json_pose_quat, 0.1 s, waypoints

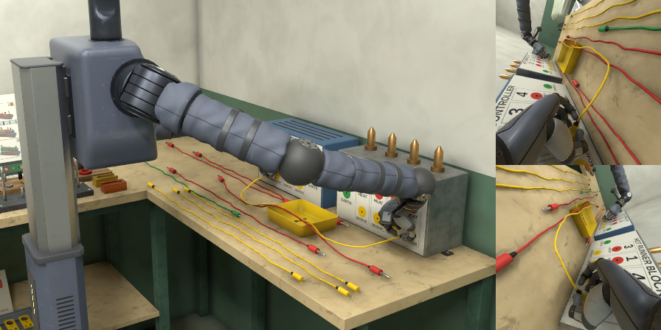R 655 -348 896, 44 4 -90, -11 99 -1, 8, tips 17 31 107, 18 63 108, 6 44 74, -10 40 65, -21 39 60. L 624 230 891, 45 -1 -89, 5 100 2, 8, tips 17 -30 106, 18 -64 108, 6 -44 73, -10 -41 65, -21 -39 61. Base. Camera -402 -1475 1542, 46 84 -29, 87 -49 0
{"right": {"position": [0.655, -0.348, 0.896], "rotation": [0.225, -0.054, 0.973, 0.008], "gripper": 0.008, "thumb": [0.017, 0.031, 0.107], "index": [0.018, 0.063, 0.108], "middle": [0.006, 0.044, 0.074], "ring": [-0.010, 0.040, 0.065], "little": [-0.021, 0.039, 0.060]}, "left": {"position": [0.624, 0.230, 0.891], "rotation": [0.231, 0.029, 0.972, 0.004], "gripper": 0.008, "thumb": [0.017, -0.030, 0.106], "index": [0.018, -0.064, 0.108], "middle": [0.006, -0.044, 0.073], "ring": [-0.010, -0.041, 0.065], "little": [-0.021, -0.039, 0.061]}, "base": [0.000, 0.000, 0.000]}

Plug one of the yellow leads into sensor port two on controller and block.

{"right": {"position": [0.639, -0.336, 0.910], "rotation": [0.252, -0.031, 0.967, -0.019], "thumb": [0.018, 0.030, 0.106], "middle": [0.006, 0.044, 0.073], "ring": [-0.010, 0.041, 0.066], "little": [-0.021, 0.039, 0.059]}, "left": {"position": [0.609, 0.241, 0.909], "rotation": [0.245, -0.011, 0.969, 0.015], "thumb": [0.017, -0.031, 0.106], "middle": [0.006, -0.044, 0.074], "ring": [-0.010, -0.040, 0.066], "little": [-0.021, -0.039, 0.063]}, "base": [0.000, 0.000, 0.001]}
